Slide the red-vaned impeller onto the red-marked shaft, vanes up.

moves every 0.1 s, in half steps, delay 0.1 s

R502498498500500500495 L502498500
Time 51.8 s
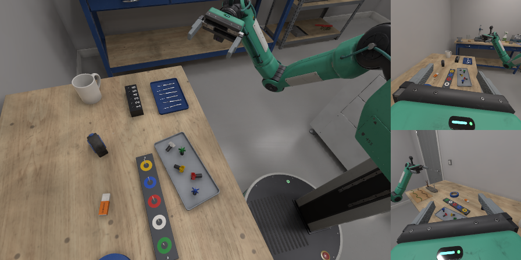C555 R512577375457509410410486542110e598642423 L527577232451511587587516547110e613641192

R499506484502500494500
R494520460507498484490
R489534437511496475500
R486542425514496469494
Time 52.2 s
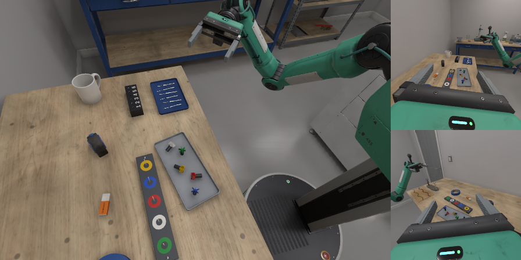C555 R511581369459515410409492540099e598641424 L526577232451511587587516547110e613641192

R484544421516498467500
R486544421518500467494e455468512
R488544425518500467500e450470503 L504498498
R490544429518502467493e446470497
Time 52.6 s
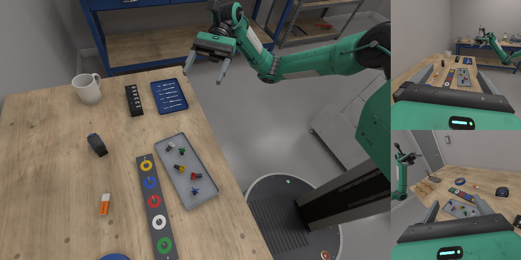C555 R507591353466535413409510539087e591635427 L526577232451511587587516547110e613641192

R489544433518502465500e444472491
R491542435520504465494e441474483
R491542439520506467500
R493540442520506469493
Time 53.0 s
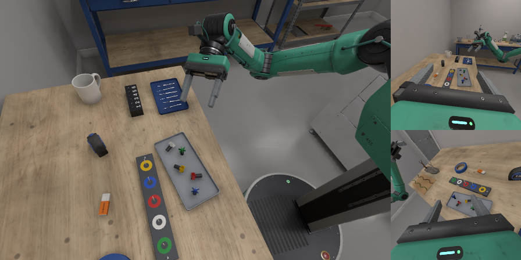C555 R505600339476554419414527544074e580629426 L527577232451511587587516547110e613641192

R495540446520506469500
R497540450522508469494
R497540452524510469500
R496538456524510471493
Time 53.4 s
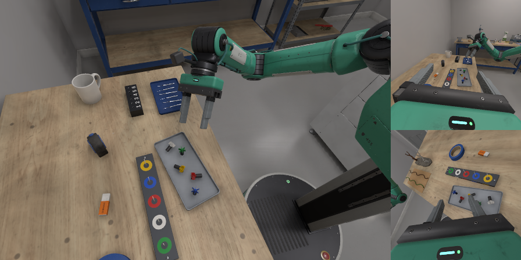C555 R503611327487572432426539555061e565625417 L527577232451511587587516547110e613641192

R498536458521510473500
R500536462523510473494
R502536466525512473500e459492446
R502536468525512473493e463494444
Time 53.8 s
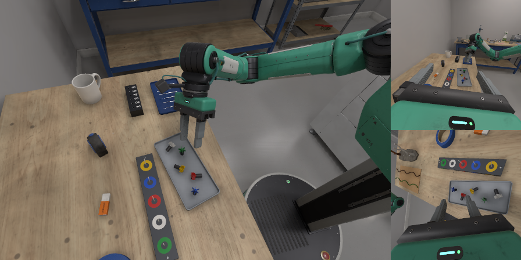C555 R502618319497582443437543565048e558623410 L527577231451511587587516547110e613641192

R501534472525512475500e462480458
R503532474527514477494e459460476
R505532478527514479500e459448486
R507532482527514479496e461446486
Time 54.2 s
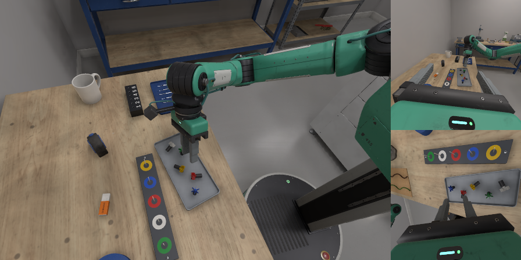C555 R502626313508591460452539579035e550618401 L527577231451511587587516547110e613641192

R507532486529514479500e461444482
R507530488529516479500e463446476
R506528492529516481500e465446474
R508528494529514483500e467448472
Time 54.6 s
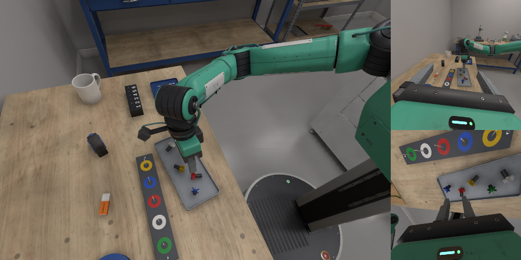C555 R503633311519596478467527590031e542607398 L527577231451511587587516547110e613641192

R510528497531514486500e468448468
R512526499533516486500e472450466
R510522503529514489500e476454467
R510518505524510491500e480460469
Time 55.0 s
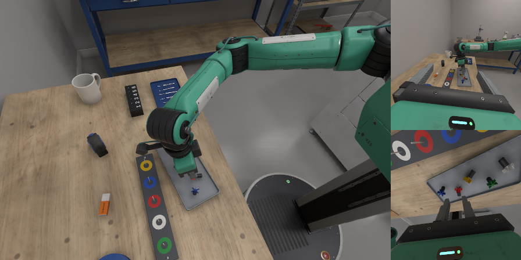C555 R505639310529596498480509598031e536596392 L527577231451511587587516547110e613641192

R508510504516506495500e487474479
R504502502506504498500e495490490
L502498502
hold
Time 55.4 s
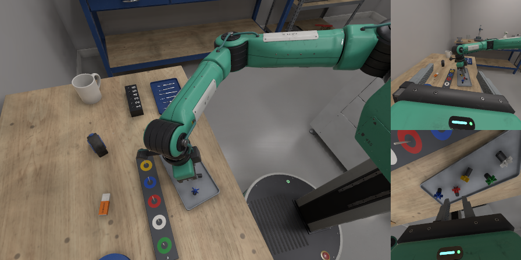C555 R506641311532595505484500599031e533590389 L527577231451511587587516547110e613641192

hold
hold
hold
R504498502
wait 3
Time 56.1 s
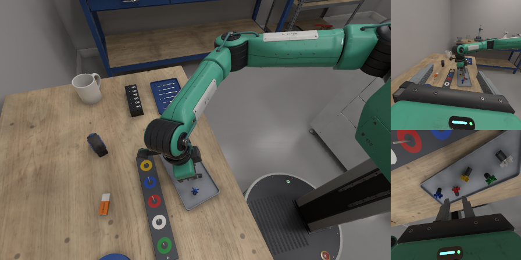C555 R506641311532595505484500599031e533590389 L527577231451511587587516547110e613641192

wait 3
R508516504
R516532507
R518538507500502498500
R516534505
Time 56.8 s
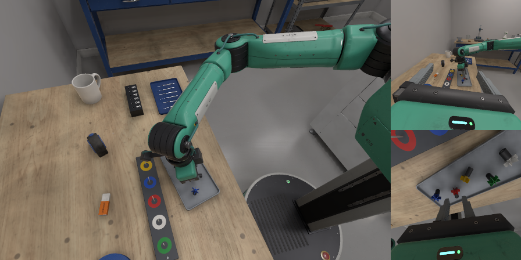C555 R508646311532595505484500599031e534592390 L527577231451511587587516547110e613641192

R514530505
R512524505
R508518502
R506514502
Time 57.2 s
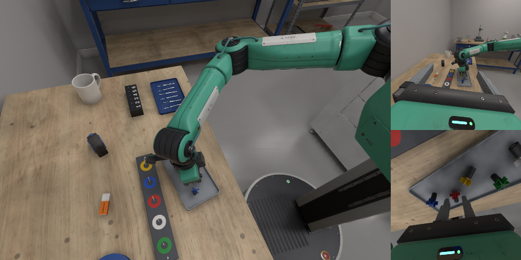C555 R510652312533594505485500599031e535595391 L527577231451511587587516547110e613641192

R504506500
hold
R502498500500500502477
hold
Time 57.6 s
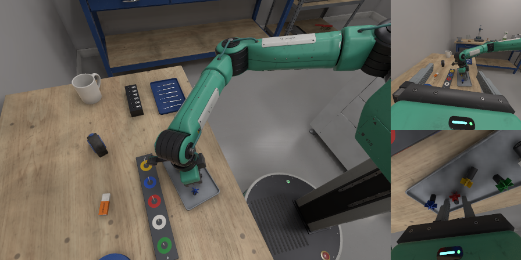C555 R510654312533594505485500599031e536596391 L527577231451511587587516547110e613641192

R502498502500500500500
hold
hold
hold
R502480500
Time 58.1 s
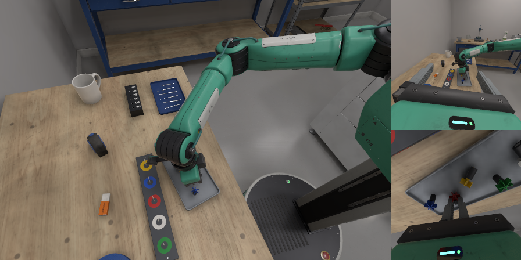C555 R510654312533594505485500599012e536596391 L527577231451511587587516547110e613641192

R498462498
R492448496494498502500
R488446491488494505500
R483450489480488509500
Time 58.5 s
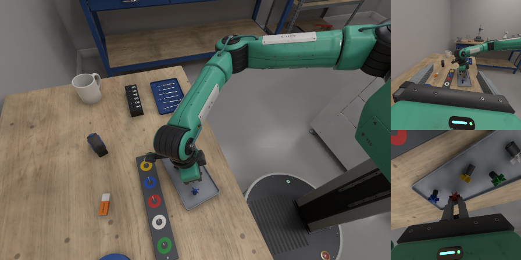C555 R509646311532595503484502599012e535592392 L527577231451511587587516547110e613641192

R483462489475484513500
R482472491471482515500
R481476489469482516500
R481478487471482519500
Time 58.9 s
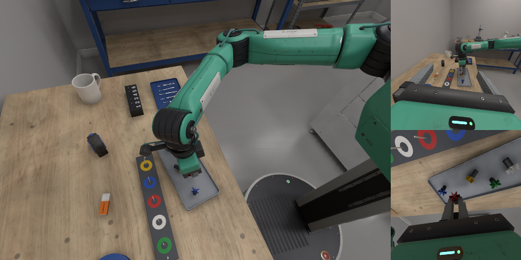C555 R506639309524597491473516595012e536591396 L527577231451511587587516547110e613641192

R479480487473482521500
R477480485473482523500
R475482485473482523500
R475484483473482523500
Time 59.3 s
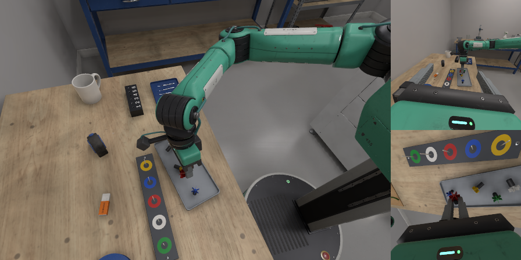C555 R500635306511595471456530584012e538592402 L527577231451511587587516547110e613641192

R475486483475482523500
R473488483475484525500
R473490483477484527500
R475492483477484527500
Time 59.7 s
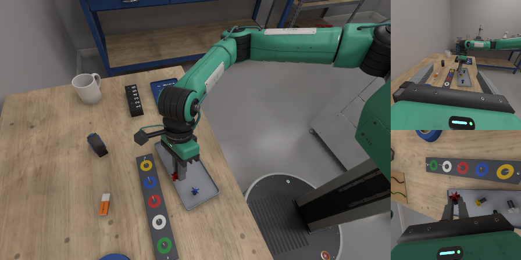C555 R495632302501590457442535573012e540594405 L527577231451511587587516547110e613641192

R475490483478484529500
R475494483478486529500
R475494483478486529500
R477498485480486531500
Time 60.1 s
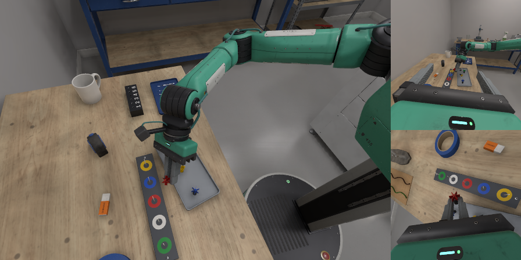C555 R489631298489581443427532560012e543598408 L527577231451511587587516547110e613641192

R475496485480488533500
R479498485482490533500
R479500487482490533500
R483502487482490533500
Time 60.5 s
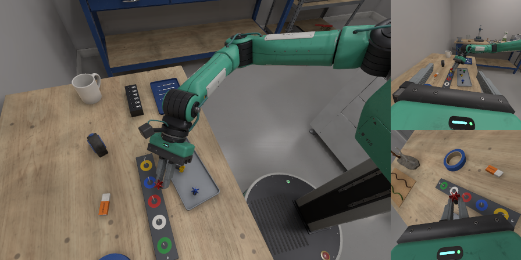C555 R483631295478569431415521549012e546603410 L527577231451511587587516547110e613641192

R483504489484492533500
R486506491486494531500
R488506491489494525500
R490512493493496516500
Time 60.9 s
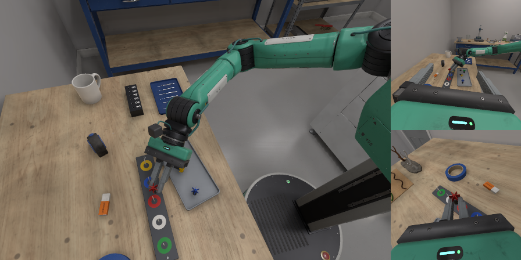C555 R479632293468554423409505541012e550609411 L527577231451511587587516547110e613641192

R494516494
R498510496
hold
hold
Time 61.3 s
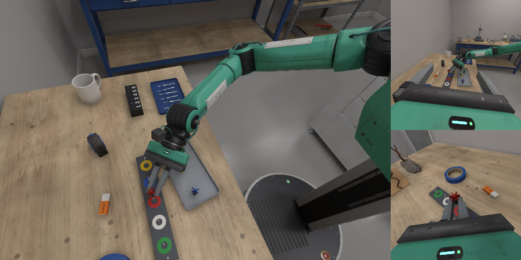C555 R478635291466550420408500540012e551611410 L526577231451511587587516547110e613641192

R502498502
hold
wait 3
R502500500
R502504498
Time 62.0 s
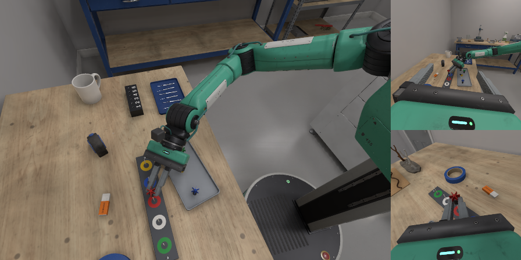C555 R477635291466550420408500540012e551611410 L527577231451511587587516547110e613641192

R502508498
R500510500
R500510500
R502508500
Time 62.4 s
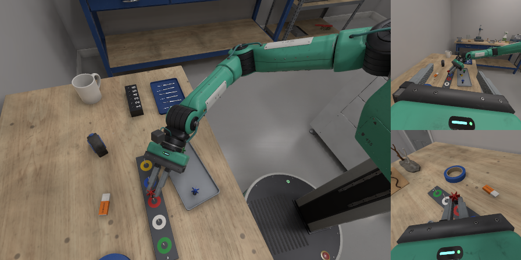C555 R477637291466550420408500540012e551612410 L527577231451511587587516547110e613641192

R504506500
R504504500
R502504500
R502504500
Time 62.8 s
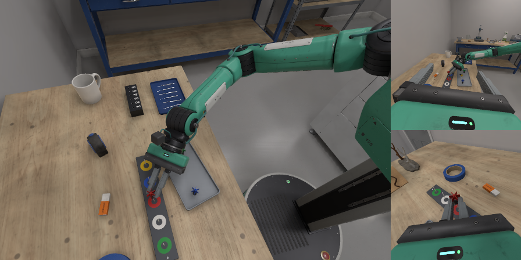C555 R477638291466550420408500540012e551613410 L527577231451511587587516547110e613641192

R502506500
R502508500
R502508500
R502510500
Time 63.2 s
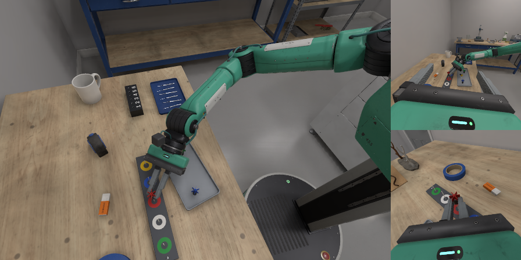C555 R477640291466550420408500540012e551614409 L527577231451511587587516547110e613641192

R502510500
R502508500
R502508500
R502510500
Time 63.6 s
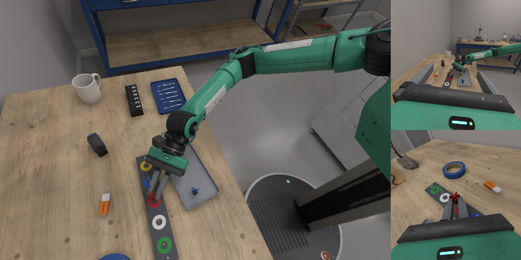C555 R477643291466550420408500540012e552615409 L527577232451511587587516547110e613641192

R502510500
R502510500
R502510500
R502510500
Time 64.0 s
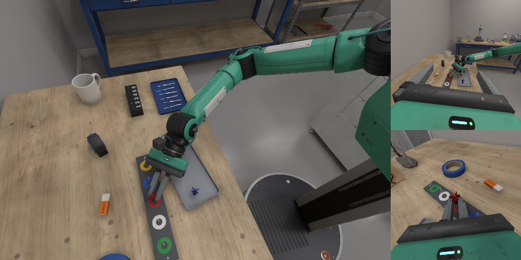C555 R477645291466550420408500540012e552615409 L527577232451511587587516547110e613641192

R502510500
R502510500
R502508500
R502508500
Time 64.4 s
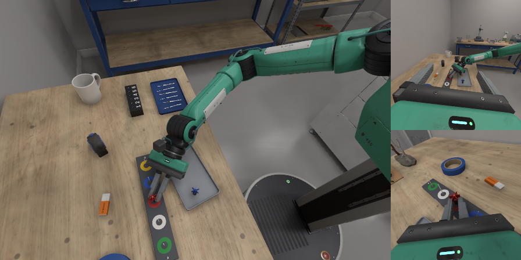C555 R477647291466550420408500540012e553616408 L526577231451511587587516547110e613641192

R502508500
R502506500
R502504500
R502502500
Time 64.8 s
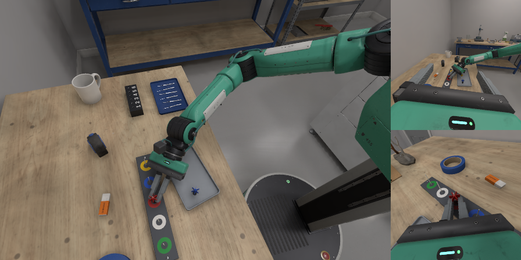C555 R477650291466550420408500540012e553617408 L527577231451511587587516547110e613641192

hold
hold
R502500500500500500522
R502498500
R504490506
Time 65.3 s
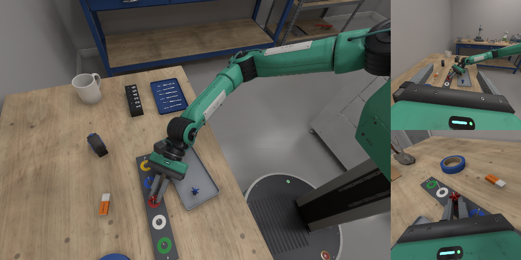C555 R477650291466550420408500540016e553617408 L527577231451511587587516547110e613641192

R507478512
R513466523
R514456531e502474532
R516442537
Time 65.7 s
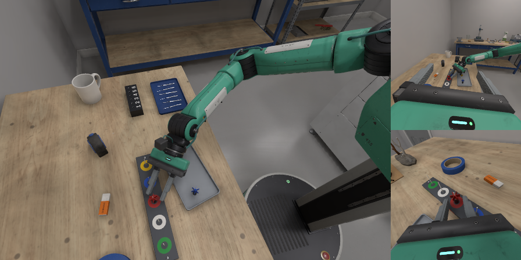C555 R478646294466550420408500540034e554616411 L526577231451511587587516547110e613641192

R518430541
R520426541
R518428535
R513440527
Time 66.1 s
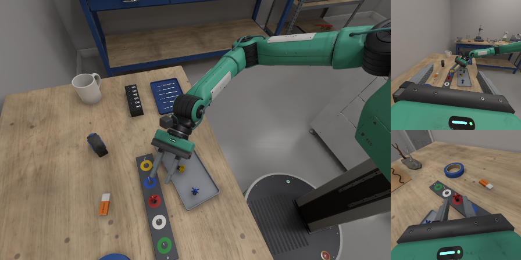C555 R482633302465550420408500540034e556609420 L527577232451511587587516547110e613641192

R509460517
R506480506
hold
hold
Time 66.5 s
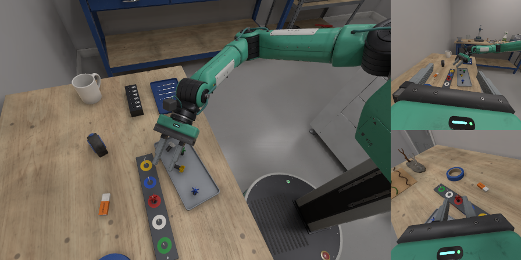C555 R484624306466550420408500540034e557604424 L527577232451511587587516547110e613641192

hold
hold
hold
R502498500
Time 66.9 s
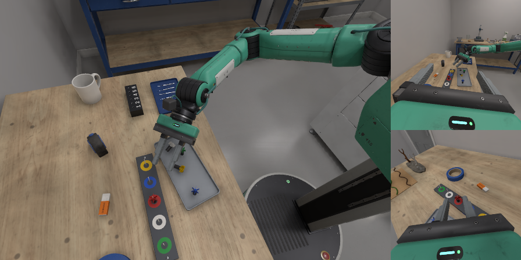C555 R484624306466550420408500540034e557604424 L526577232451511587587516547110e613641192

hold
hold
hold
hold
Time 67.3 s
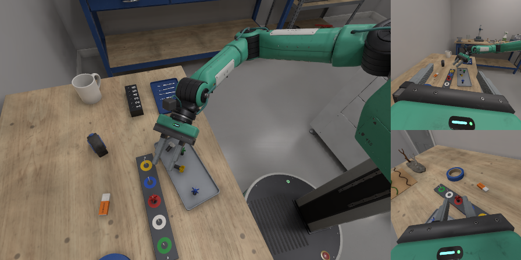C555 R483624306466550420408500540034e557604424 L527577232451511587587516547110e613641192

done
